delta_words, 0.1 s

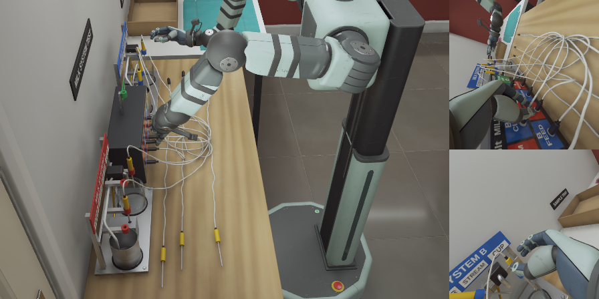R -248 871 1536, -85 2 -52, -52 1 85, 21, tips 13 22 104, 20 56 105, 6 56 105, -8 34 55. L -192 943 1052, -33 94 -1, 7 1 -100, 0, tips 13 -32 105, 14 -46 105, 6 -37 57, -8 -34 51. Base. Camera 1039, 1 68 73, 100 -1 0

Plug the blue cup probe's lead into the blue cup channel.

R right 0 open 1t500500500i500500500m500501500r500500500 L right 0 tipaway 0 open 4t500506499i499493500m500501503r500500504 B500500500
